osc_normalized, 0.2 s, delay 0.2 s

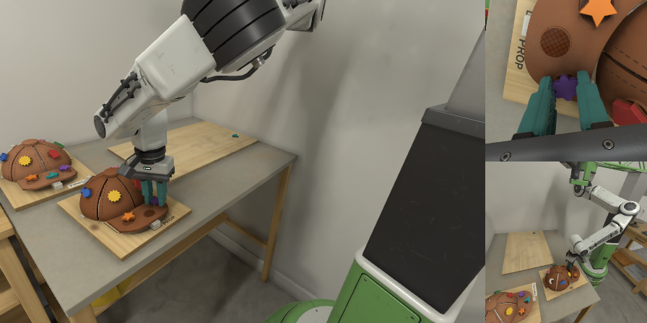R 401 347 900, 0 0 -100, 66 75 0, 26. Base. Camera -128 496 1304, 69 -56 -47, -59 -80 8

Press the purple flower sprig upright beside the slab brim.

[-0.001, 0.002, 0.005, 0.000, 0.000, 0.000, 1.00, 0.000, 0.000, 0.000]
